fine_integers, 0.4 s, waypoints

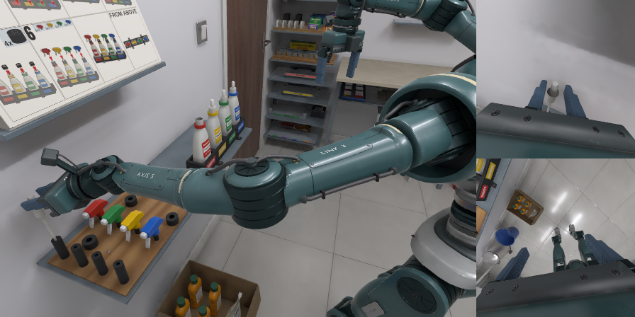R 411 69 355, 0 0 -100, 0 -100 0, 110. L 450 863 200, 53 76 -38, 82 -57 -1, 34. Base. Camera -149 705 611, 72 -41 -56, -49 -87 1
41114,6874,35505,-31407,23,-23,11000,45029,86258,20000,-19923,-10304,-13336,3421,0,0,0

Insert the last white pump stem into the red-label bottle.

41102,6856,35512,-31406,23,-21,11000,45581,87021,19699,-19903,-10298,-13345,3421,11,-9,0
